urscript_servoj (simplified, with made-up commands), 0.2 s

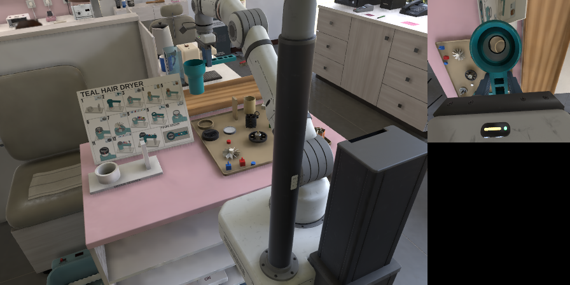R joints 1 45 49 0 86 -89, 742 -10 312, -1 0 -100, 100 -3 -1, 35. Torso joints 562. Base. Camera -456 427 771, 78 -28 -56, -38 -92 -6
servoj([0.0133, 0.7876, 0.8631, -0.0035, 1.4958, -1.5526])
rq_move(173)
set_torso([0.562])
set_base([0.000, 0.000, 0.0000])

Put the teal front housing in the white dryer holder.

servoj([-0.0564, 0.6998, 0.9818, -0.0013, 1.4681, -1.4837])
rq_move(198)
set_base([0.000, 0.000, -0.0001])
